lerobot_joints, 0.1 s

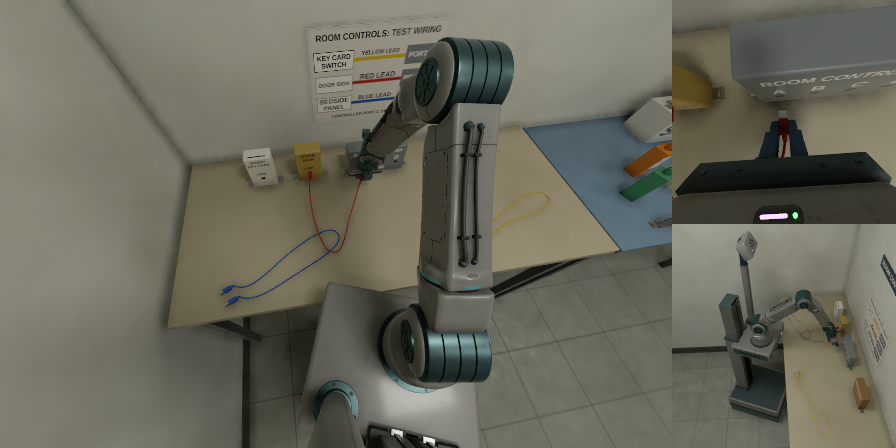R joints -11 44 10 110 -71 6 66, 600 193 874, 39 15 -91, 35 -94 -1, 13. Torso joints 572. Base. Head 11 60. Camera -11 163 1566, 49 10 -87, 19 -98 0
{"j1.pos": -11.3, "j2.pos": 43.9, "j3.pos": 10.2, "j4.pos": 109.8, "j5.pos": -70.6, "j6.pos": 5.7, "j7.pos": 66.3, "grip.pos": 12, "t1.pos": 571.7, "forward.pos": 0.0, "left.pos": 0.0, "turn_left.pos": 0.0, "pan.pos": 11.0, "tilt.pos": 60.0}

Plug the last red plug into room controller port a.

{"j1.pos": -10.2, "j2.pos": 44.8, "j3.pos": 12.0, "j4.pos": 108.1, "j5.pos": -69.0, "j6.pos": 7.1, "j7.pos": 64.0, "grip.pos": 6, "t1.pos": 571.8, "forward.pos": 0.1, "left.pos": 0.0, "turn_left.pos": 0.0, "pan.pos": 11.0, "tilt.pos": 60.0}
